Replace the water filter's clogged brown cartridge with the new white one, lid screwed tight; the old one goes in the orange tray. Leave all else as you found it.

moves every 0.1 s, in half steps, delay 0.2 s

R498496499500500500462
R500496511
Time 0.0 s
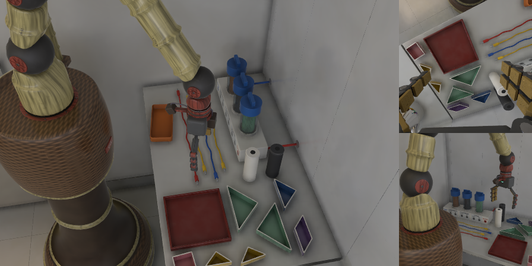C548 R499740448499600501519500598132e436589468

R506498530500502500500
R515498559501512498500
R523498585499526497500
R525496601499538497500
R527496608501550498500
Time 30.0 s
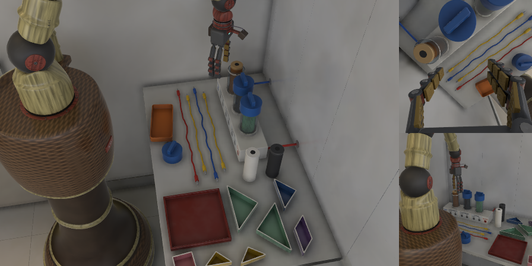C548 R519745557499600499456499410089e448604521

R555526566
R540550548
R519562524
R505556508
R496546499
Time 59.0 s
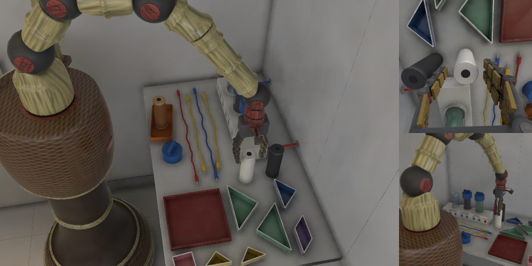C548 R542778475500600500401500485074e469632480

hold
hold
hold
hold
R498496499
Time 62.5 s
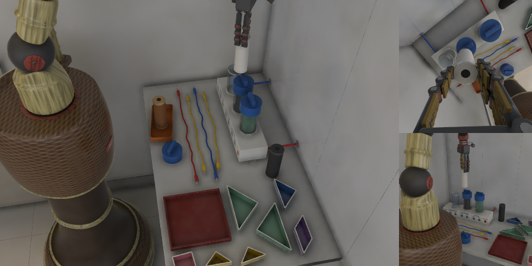C548 R537710551499600499464499407048e445599514

R492550580500480500500
R494560551
R494556521503496499500
R495540502
R496520494
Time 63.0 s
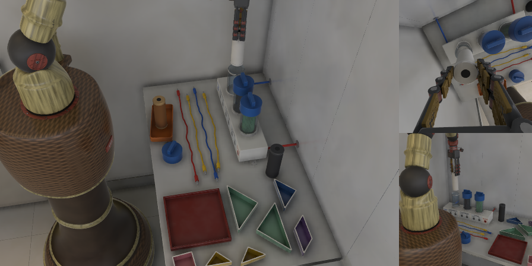C548 R535723575499600499484499401048e450609527

hold
hold
hold
R502504501
R504512501
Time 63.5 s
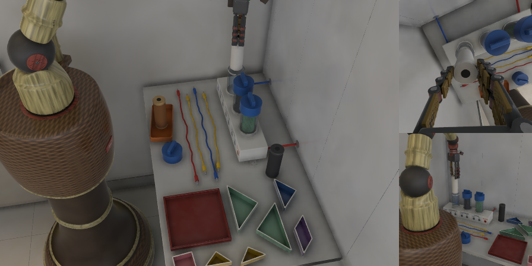C548 R535727574500600500484500401048e451611528

R502516501
R498516499
R497526497
R495540496
R494558498
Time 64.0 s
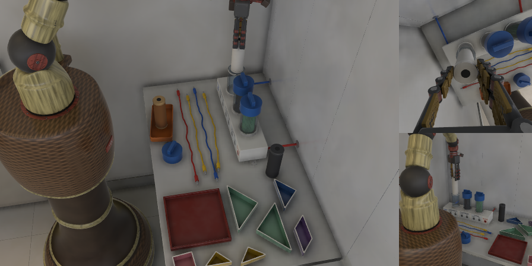C548 R536732575499600500484500401048e453613529

R496572499
R496580499
R498578499
R496562499
R494546498
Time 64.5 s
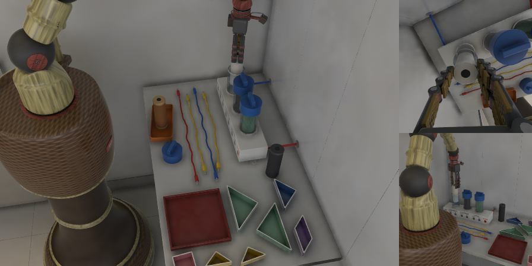C548 R536750575499600500484499401048e457622531

R496530499
R497522497
R497510497
hold
hold
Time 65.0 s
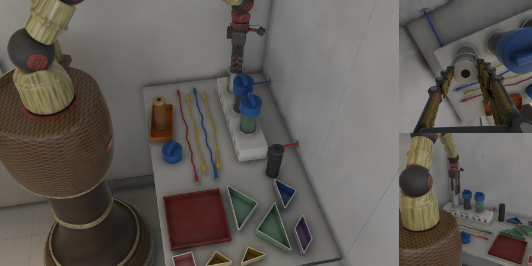C548 R535761575500600500484500401048e460629533

R498496499
hold
hold
hold
R497496497500500500512
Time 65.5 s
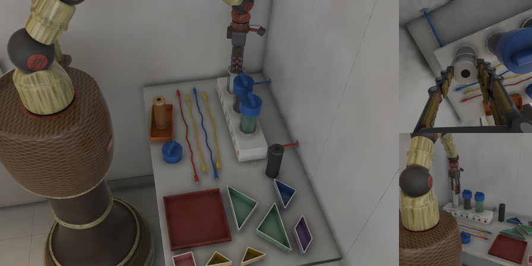C548 R535761575499600500484499401048e460629533

hold
hold
hold
hold
hold
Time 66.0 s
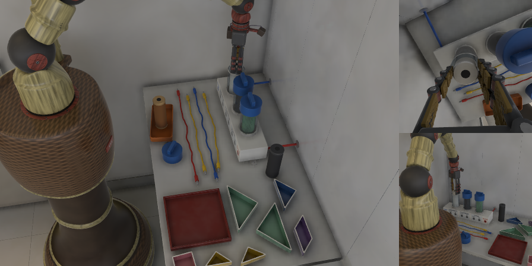C548 R535761575499600499484499401050e460629533

hold
hold
R496476499501500498530
R497454497
R491426490
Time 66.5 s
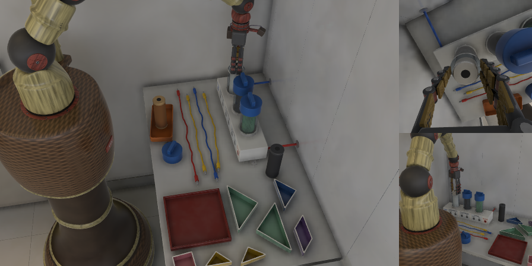C548 R535761575499600499484499401060e460629533

R477418475500502500500
R459428453500506500500
R440456432499508502500
R428490417499508502500
R427510414499510502500
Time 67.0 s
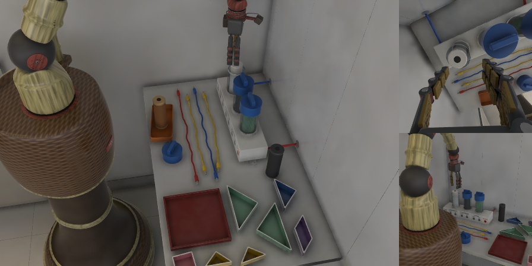C548 R530744568501600500482500402073e453616528

R425528413499510502500
R426534416499510502500
R428542417499510502500
R429544419500508500500
R428546417498508499500
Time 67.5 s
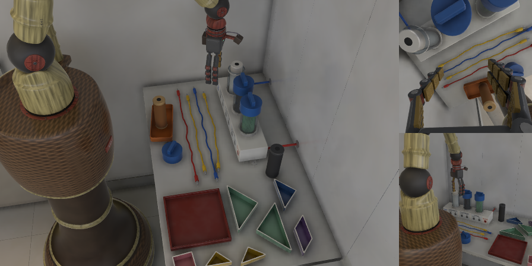C548 R511750547500600500473500404090e443605517

R428546417497510501500
R429548419499510502500
R431550420500510500500
R431552420500510500500
R432554422498510499500
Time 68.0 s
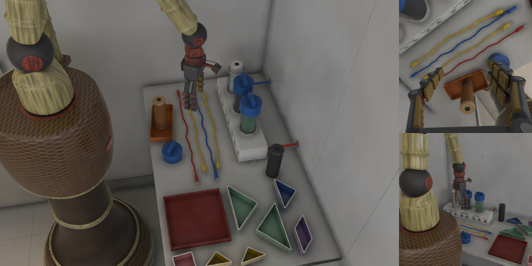C548 R493763526500600501465501406090e440604508

R433560425498508499500
R437566428497508501500
R446574438499508502500
R456578450500506500500
R472568466
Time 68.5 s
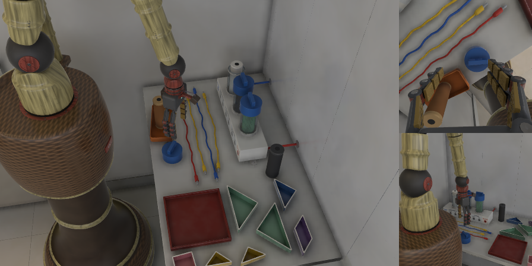C548 R477777508500600500458500409090e442609501

R485548484
R495524496
hold
hold
hold
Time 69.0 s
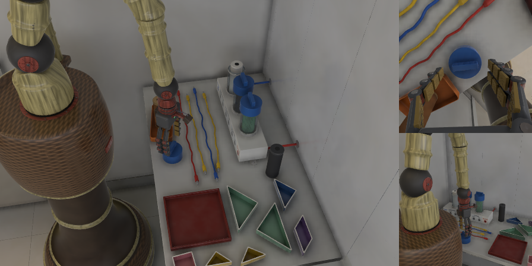C548 R471793501500600500456500410090e449621498

R499516497
R501538498
R498552499
R498550499
R498542499
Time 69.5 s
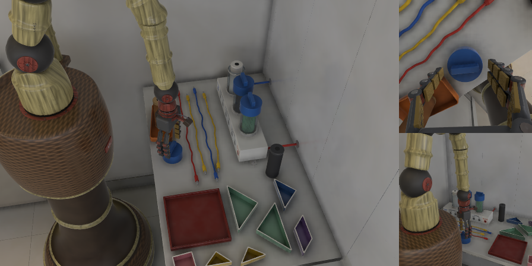C548 R471798501500600500456500410090e452624498

R498530499
R496514499
hold
hold
hold
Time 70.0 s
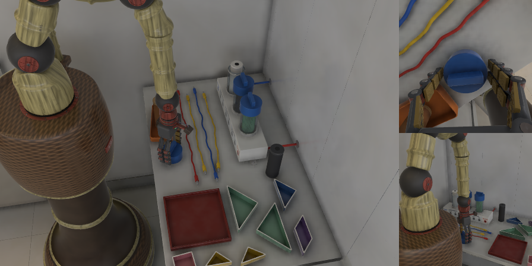C548 R471807501500600500456500410090e456634499

R499498497500500500478
hold
hold
hold
hold
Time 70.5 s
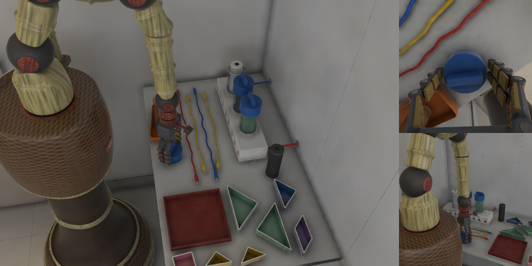C548 R471807501500600500456500410090e456634499

hold
hold
hold
hold
hold
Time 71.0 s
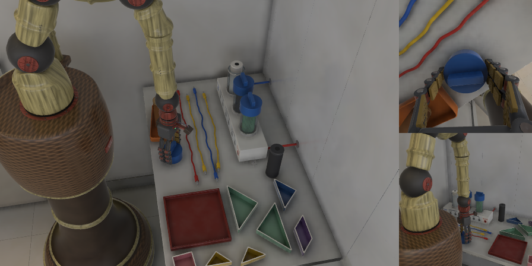C548 R471807501500600500456500410079e456634499

R498494499
R498478499
R498456499
R501428503
R507410509500498500500
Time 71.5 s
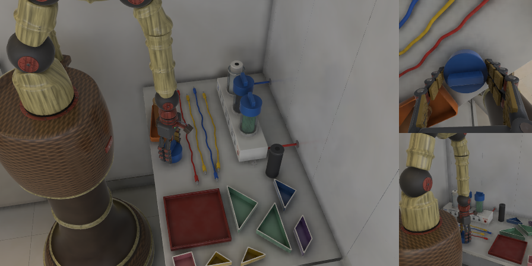C548 R471805501500600500456500410078e456633499

R521402525500494500500
R533408539499488502500
R547416553499486502500
R552424561499484502500
R557430567502484501500
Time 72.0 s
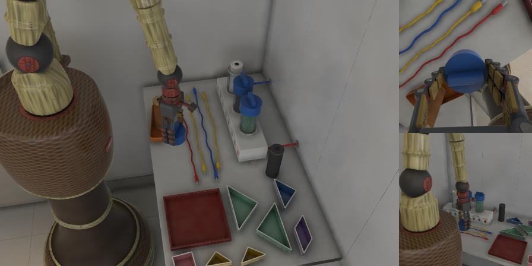C548 R476783507500600499461499408078e446615500

R557434567502484501500
R558438568503484499500
R558442570501482498500
R560444570500482500500
R562444571502484501500
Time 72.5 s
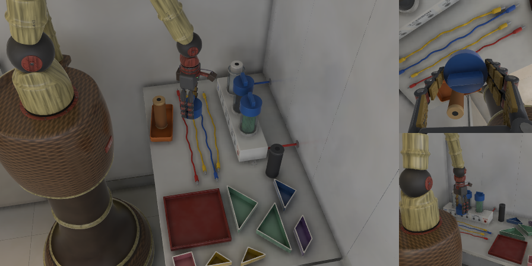C548 R492766525500600499475499403078e441606507

R561444573502484501500
R560444570503484499500
R560446570501484498500
R559448572501484498500
R563452574501484498500
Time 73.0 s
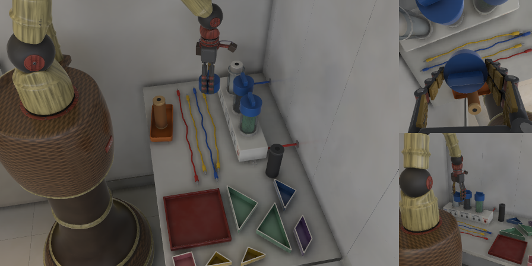C548 R508753544499600500490499401078e443605515

R562456575502484501500
R564466576502484501500
R566476577501484498500
R558500568501488498500
R546522555501492498500
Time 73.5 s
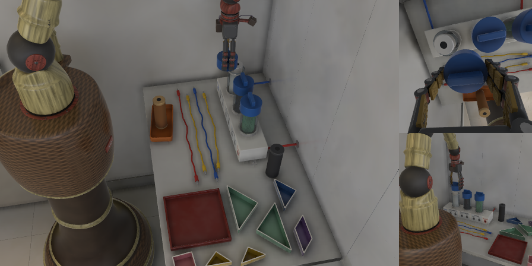C548 R526743564499600499505499400078e449610523

R526546533
R512554515503498497500
R501550503
R497536497
R495520496
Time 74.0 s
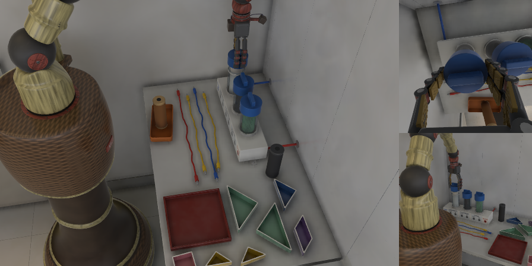C548 R535753575499600499510499401078e458623531

hold
hold
hold
R496502499
R494508498
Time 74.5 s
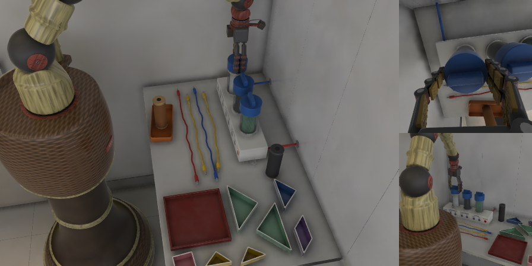C548 R535757575500600500510500400078e459626532

R494512498
R496512499
hold
hold
R497498497500524500500
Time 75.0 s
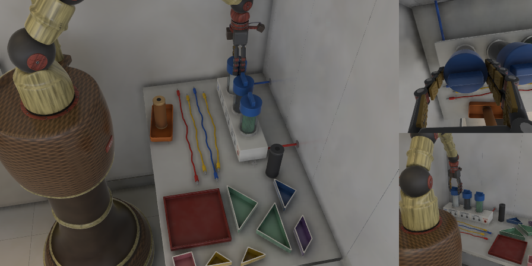C548 R535760575500600500510500400078e460627532

R496498499500550500500
R496498499500578500500
R496498499500598500500
R497498497502610501500
R497498497503612499500
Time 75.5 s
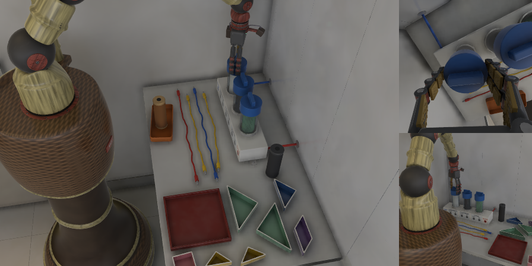C548 R535760575500600500469500405078e460628533

R497498497503612499500
R497498497503610499500
R497498497503610499500
R497498497503612499500
R497498497503612499500
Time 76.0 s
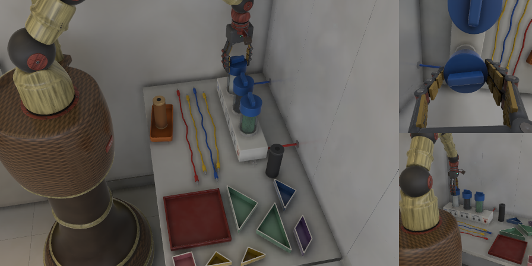C548 R535760575499600499406499466078e460628533

R497498497501612498500
R497498497501612498500
R497498497501612498500
R497498497501610498500
R497498497501610498500
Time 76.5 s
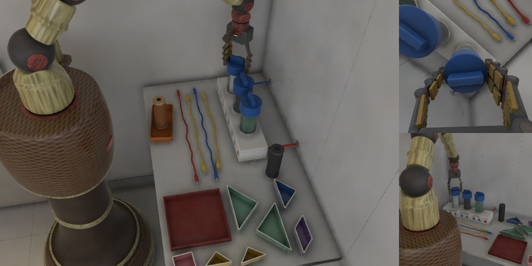C548 R535760575499600500421499561078e460628533

R495498496501612498500
R495498496501612498500
R495498496500610500500
R495498496502610501500
R495498496502612501500
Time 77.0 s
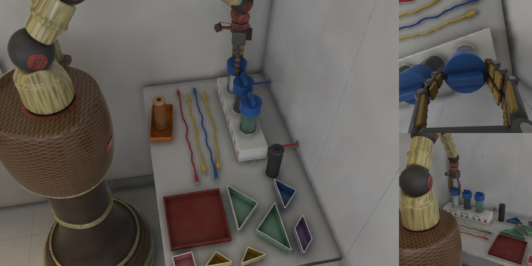C548 R535761575500600500520500598078e460627532

R495498496502612501500
R495498496503612499500
R494498498503612499500
R494498498503610499500
R494498498503610499500
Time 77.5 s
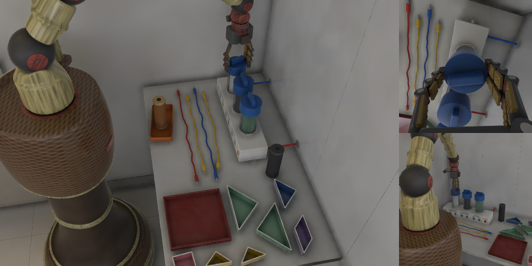C548 R535761574500600499593501536078e460628533

R494498498501612498500
R496498499501608498500
R496496499501590498500
R496496499501566498500
R496496499501536498500
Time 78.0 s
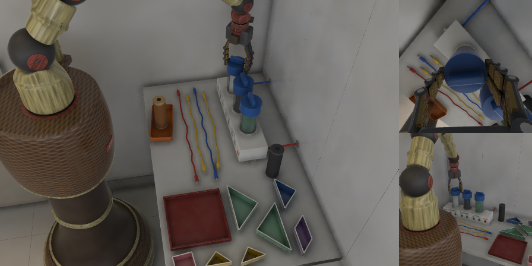C548 R535761574499600500582500442078e460628533

R496496499501514498500
hold
hold
R496496499498498499510
hold
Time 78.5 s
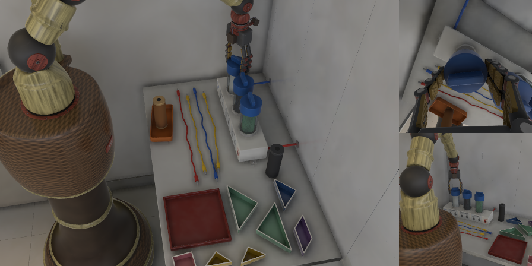C548 R535761575500600500566500425078e460628533

Re502520501
hold
hold
R499496497501500498500
R499496497501492498500
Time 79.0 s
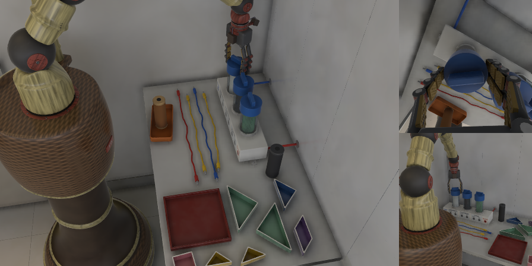C548 R534761574499600500566500425085e460628533

R499496497500456500500
R498494499500418500500
R498496499500398500500
R497496497498392499500
R497496497498392499500
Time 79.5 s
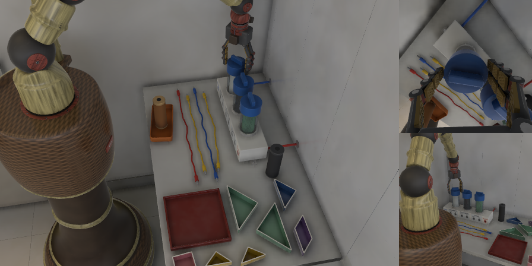C548 R535761575500600500585500448088e460628533

R498494499500392500500
R498496499500394500500
R497496497500394500500
R497496497500392500500
R497496497500392500500
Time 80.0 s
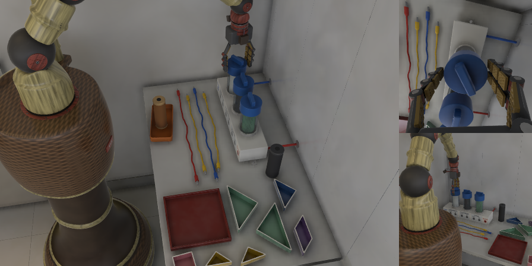C548 R535761575500600500587500550088e460628533

R497496497498392499500
R496496499498394499500
R498496499498394499500
R499496497500392500500
R497496497500392500500
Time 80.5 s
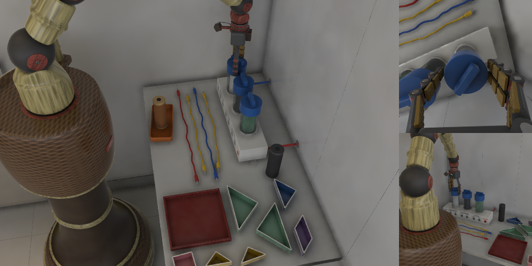C548 R535761575500600500508500600088e460628533

R497496497500392500500
R496496499498392499500
R498496499498400499500
R498496499500436500500
R498496499500476500500
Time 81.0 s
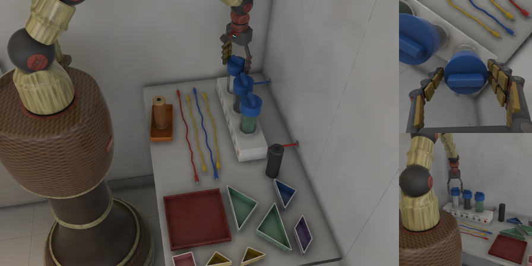C548 R535761574500600500422500562088e460628532

hold
hold
R497496497500500500480
hold
hold
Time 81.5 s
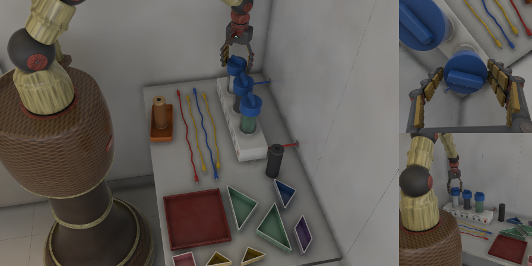C548 R535761575500600500411500546088e460628533

hold
hold
hold
hold
hold
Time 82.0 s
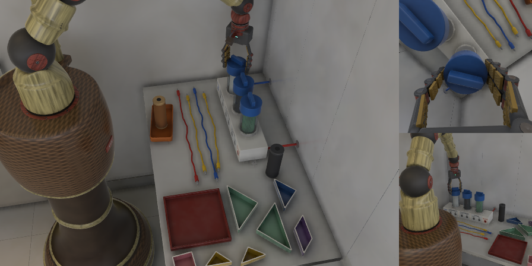C548 R535761574499600500411500546079e460628533

R496496499501508498500
R496496499501544498500
R496496499501584498500
R496496499501604498500
R496496499501606498500
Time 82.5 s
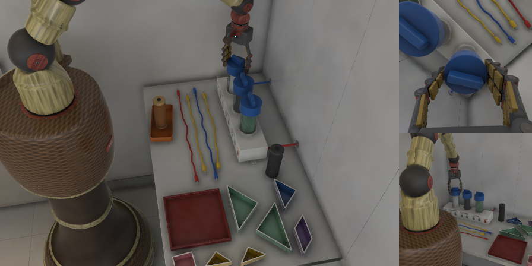C548 R535761574500600500423500564078e460628533

R499496497501606498500
R499496497503608499500
R499496497503608499500
R499496497503608499500
R499496497503608499500
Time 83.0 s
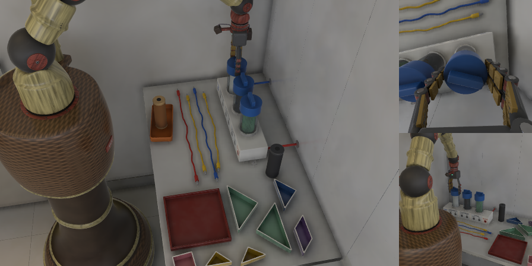C548 R535761575500600500509500600078e460628533

R499496497503608499500
R497496497503606499500
R497496497503606499500
R498496495503608499500
R498496495501608498500
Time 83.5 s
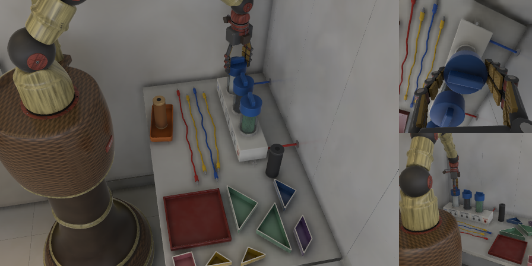C548 R535761575499600499587501549078e460628533

R498496495501608498500
R498496495501608498500
R498496495499608497500
R496496494499600497500
R496494494499564497500
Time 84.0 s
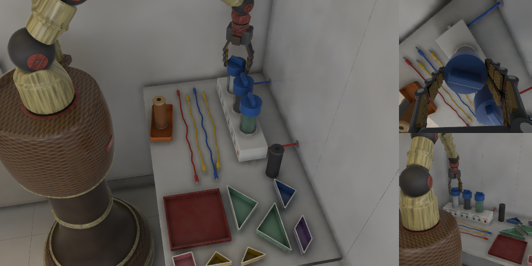C548 R535762575499600500590501455078e461628533

R496494494499526497500
hold
hold
R497496497500500500500
hold
